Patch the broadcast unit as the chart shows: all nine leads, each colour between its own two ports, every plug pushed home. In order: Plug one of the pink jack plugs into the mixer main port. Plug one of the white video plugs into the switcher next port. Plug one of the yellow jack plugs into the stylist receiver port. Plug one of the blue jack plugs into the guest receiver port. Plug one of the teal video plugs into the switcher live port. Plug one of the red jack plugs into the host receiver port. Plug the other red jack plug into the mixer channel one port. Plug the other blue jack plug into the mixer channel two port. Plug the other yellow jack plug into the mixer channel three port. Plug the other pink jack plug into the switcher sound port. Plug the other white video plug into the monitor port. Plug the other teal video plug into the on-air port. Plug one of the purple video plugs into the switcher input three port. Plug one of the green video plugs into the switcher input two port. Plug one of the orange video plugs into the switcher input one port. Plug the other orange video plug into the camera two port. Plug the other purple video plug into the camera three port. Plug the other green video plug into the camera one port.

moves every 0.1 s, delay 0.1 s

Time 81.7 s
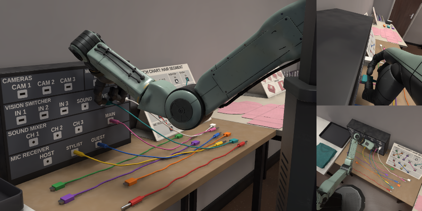C513 R457560523477592532577498564004t521540628i530573631m508554576r487552568e518544444

R495501504500501500500
R494501504500501500500
R494501504500502500500
R494501504
R495501504500501500500
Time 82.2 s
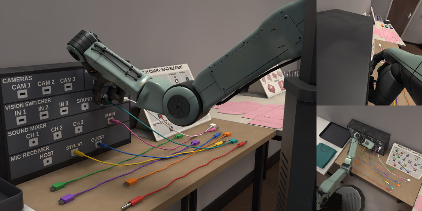C513 R456560524478592532579497561004t520540628i530573631m508554576r487552568e517542445

R495501503
hold
Rt508518491i498481488
hold
hold
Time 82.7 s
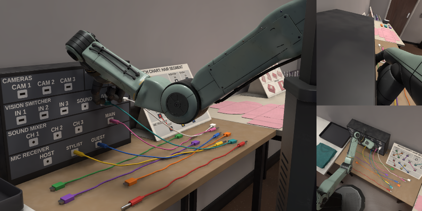C513 R455560524478592533579497561004t519540628i528574631m508554576r487552568e516541445

hold
hold
R500502499t504515493i503485492
R502501498t501505498i501495498
R503501498t499500500i500501500
